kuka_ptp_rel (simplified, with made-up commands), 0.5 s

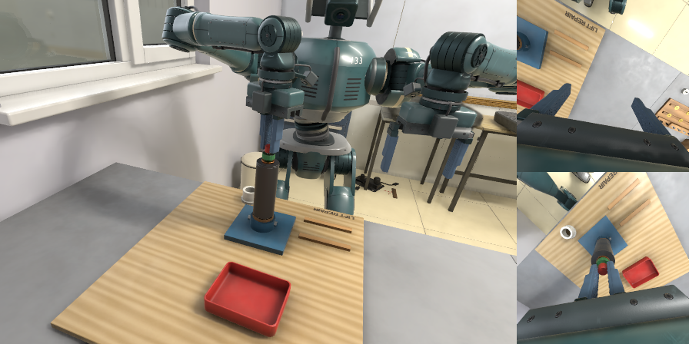R joints 113 36 -102 94 -71 91 -85, 476 -159 235, -1 0 -100, 64 77 0, 17. L joints 103 29 -91 84 -79 97 -125, 510 132 230, 0 0 -100, 0 100 0, 110. Torso joints 342. Base. Camera 1045 -143 456, -89 -6 -45, -10 99 7

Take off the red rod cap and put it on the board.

R: PTP_REL {A1 3.82, A2 -1.45, A3 0.32, A4 -4.74, A5 3.17, A6 4.07, A7 -0.92}
R: GRIP(0.4)
L: PTP_REL {A1 0.02, A2 -0.06, A3 0.00, A4 -0.11, A5 0.02, A6 0.04, A7 -0.05}
